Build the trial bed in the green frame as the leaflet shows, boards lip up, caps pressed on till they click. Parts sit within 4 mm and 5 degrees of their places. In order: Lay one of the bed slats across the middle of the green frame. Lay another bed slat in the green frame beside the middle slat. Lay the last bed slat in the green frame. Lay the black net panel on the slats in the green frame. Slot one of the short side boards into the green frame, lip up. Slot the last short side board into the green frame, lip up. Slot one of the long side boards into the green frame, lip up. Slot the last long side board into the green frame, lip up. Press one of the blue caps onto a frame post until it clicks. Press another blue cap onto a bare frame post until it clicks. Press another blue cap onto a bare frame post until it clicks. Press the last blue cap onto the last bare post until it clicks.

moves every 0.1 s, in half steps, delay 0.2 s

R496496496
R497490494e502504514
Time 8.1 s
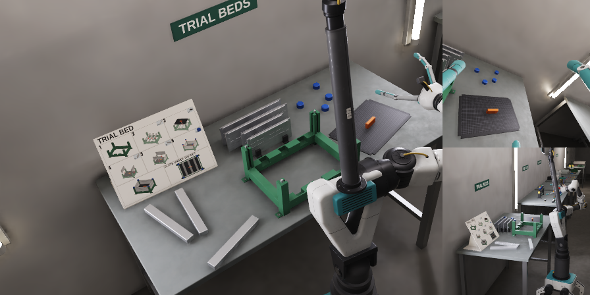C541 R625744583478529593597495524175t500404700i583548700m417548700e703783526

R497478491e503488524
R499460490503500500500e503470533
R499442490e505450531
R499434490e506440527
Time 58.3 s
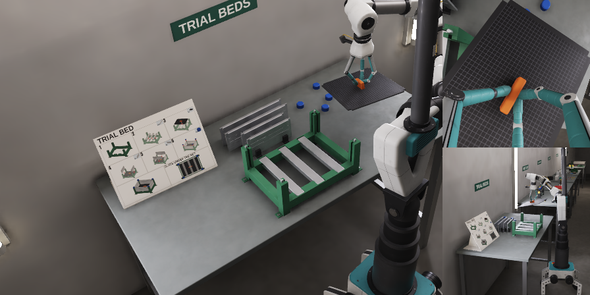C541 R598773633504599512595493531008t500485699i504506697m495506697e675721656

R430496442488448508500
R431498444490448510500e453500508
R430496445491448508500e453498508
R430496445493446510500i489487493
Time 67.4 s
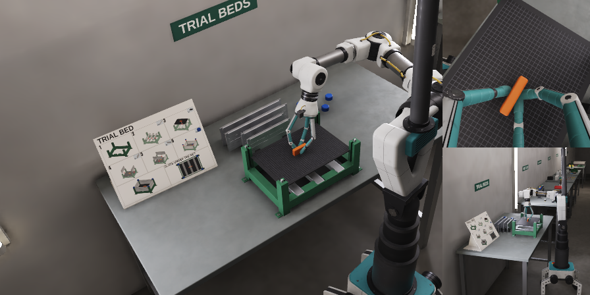C541 R535812587476593472445510583008t500485699i505507697m497507696e622755661

R500548497e506522500
R502530496
hold
hold
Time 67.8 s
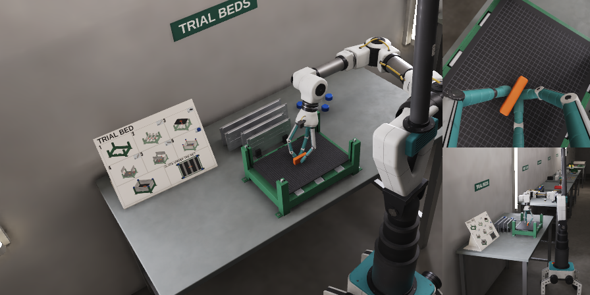C541 R535822587476593472445510583008t500485699i505507697m497507696e622760661

R500500497
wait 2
Rt500508498i493494497m506494498
R500498497t500501500i500500501m500500501
Rt500499500i501501500m499501500
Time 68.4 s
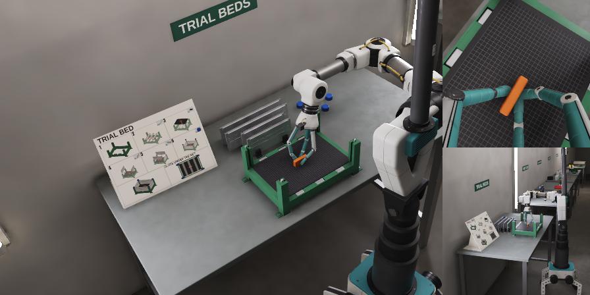C541 R535823587476593472445510583011t500483699i506508698m496508697e622760661

R500494497t500498500i501501500m498501500
R500472497t500498500i501500499
R499444499503500500500t500498500i502501500m497501500
R496418501514504503500t500495500i509503500m491503501
R490408510527506508500t500496500i510503501m489503502
R479416525536508513500t500499500i508502501m491502502
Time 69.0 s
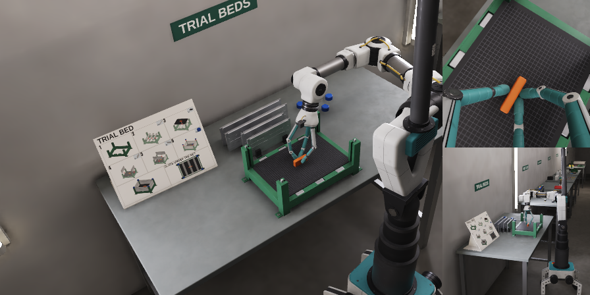C541 R535817588475593474445509583018t500480699i510509698m492509697e622756661

R467432547543510517500i504500501m495501501
R452452572542510519500t500501500i502500501m497500501
R441468593540510517500e499446493
R431478608532508508500t500499500e492466491
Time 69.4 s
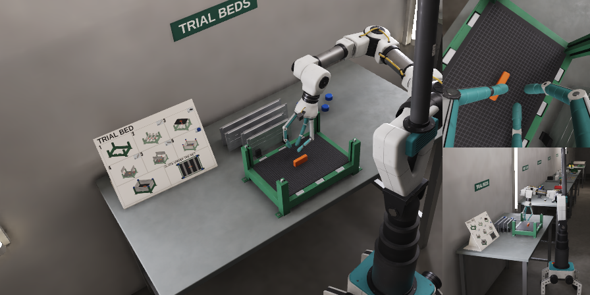C541 R530806595468594494449488585029t500479699i518511699m482511699e618743659

R425484616523506495500e482478489
R421486617511504479500e462488483
R422488613501504466500
R427496603493504457500
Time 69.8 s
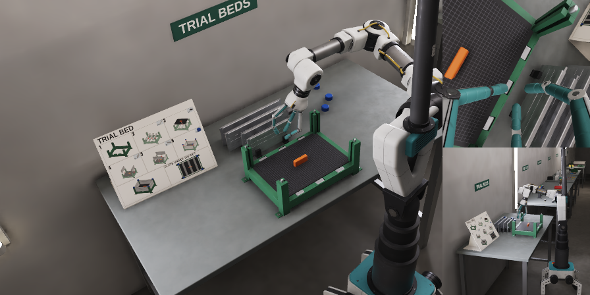C541 R519803613468594508452476584031t500478699i518511699m481511700e615739658

R435506588488502454500
R448522567487502457500
R464532547489500464500
R478526526
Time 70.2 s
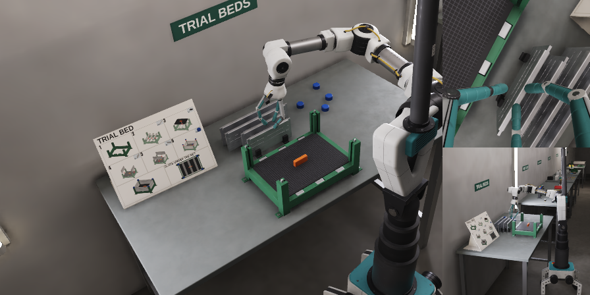C541 R510805629493600502449495586031t500478699i518511699m481511700e602739652

R491516511498500489500
R497506503
hold
hold
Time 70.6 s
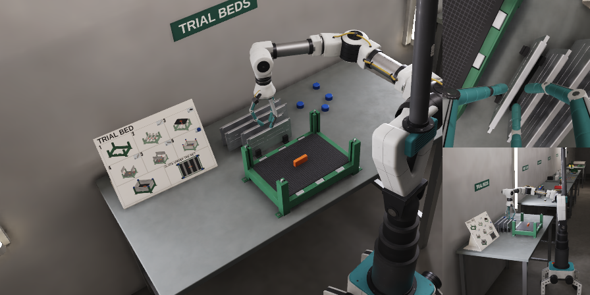C541 R509808631500600500449500586031t500478699i518511699m481511700e596741648

hold
R500520497t500502500i499499500m501499500
R499542499t500503499i495496498m506497498
R499562499500502500500t500513496i483490494m518490494
R499564499t500502500i497498499m503498499
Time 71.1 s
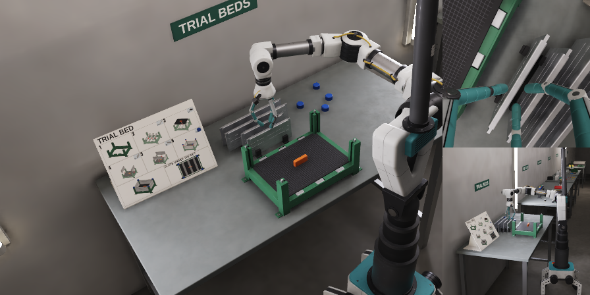C541 R509810631500600500449500586027t500480699i517510699m483510699e596743648

R500548497t500509498i490494497m510494497
Rt500493503i512508506m487508506
Rt500492503i515509507m485509507
Rt500490504i518511509m481511509
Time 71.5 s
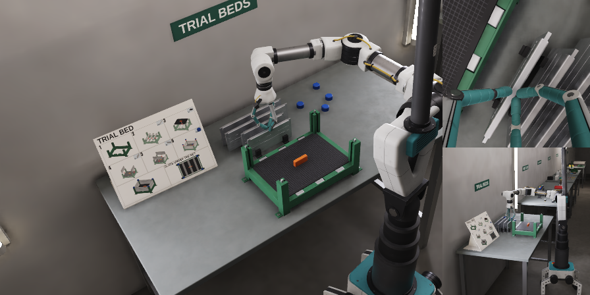C541 R508814631499600500450500586004t500487697i506503693m495503693e596745649

Rt500497501i521511509m479511509
Rt500501500i523512510m476512510
R500536500t500500499i528513510m472513510
R501514501t500494499i537517510m463517510
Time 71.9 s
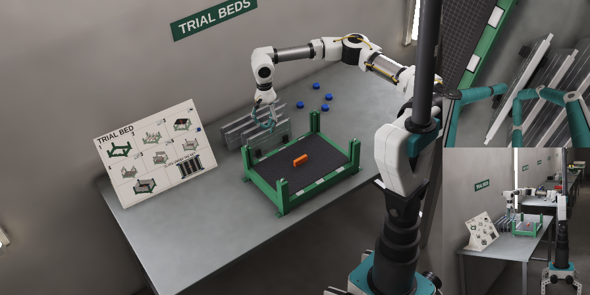C541 R508814631499600500450499586012t500478700i505506694m494506694e596745648

R501488501t500489500i545521509m455521509
R501472501t500491500i545521507m455522507
R500458500i514507500m481509501
R503448494i486493497m514493497
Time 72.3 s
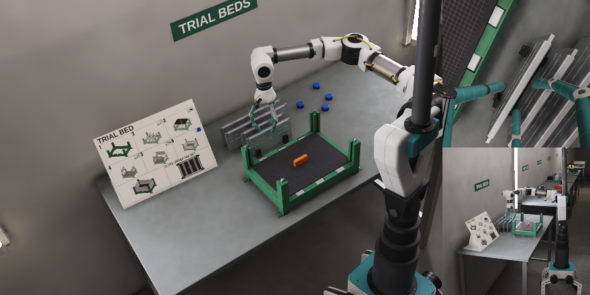C541 R508814632501600500450500586079t500469700i547525703m453525703e595745648

R504466493i479490497m522489497
Ri484492498m517492498
Rm508496499
hold
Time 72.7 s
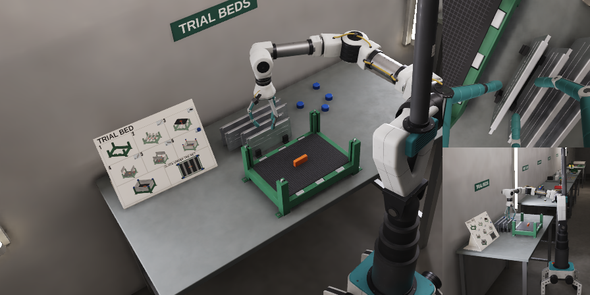C541 R508808632500600500450500586056t500468700i531518700m469518700e596742648

hold
R497522500t500503500i497498500m503498500
R496544501501498501500t500509500i492495500m507496500
R496564501t500512500i489494500m511494500
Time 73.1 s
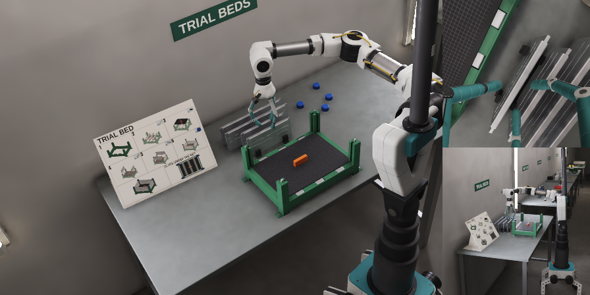C541 R508808632500600500450500586050t500468700i528516700m473516700e596742648

R497564500t500512500i489494500m511494500
R499548499t500512500i489494500m511494500
Rt500505499i493496498m506497498
Rt500515494i481488491m519489492
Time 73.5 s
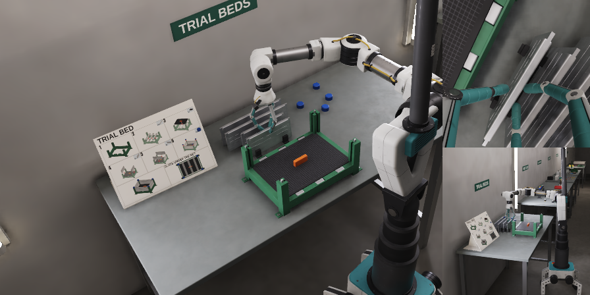C541 R508817632500600500449500586021t500483700i514509700m486509700e596746649

R500504497t500526488i468481482m531481483
Rt500532485i463477477m536478478
Ri468479480m531480480
Rt500530487i467479480m532479480
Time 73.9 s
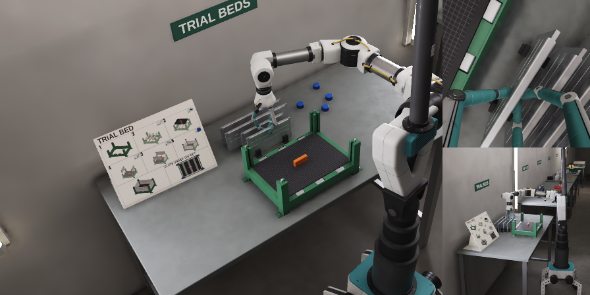C541 R508819632500600500449500586002t500490697i504504696m496504695e596747649

hold
R500492500
R500472500
R500448500
R499422499501504501500
R500402497500510500500
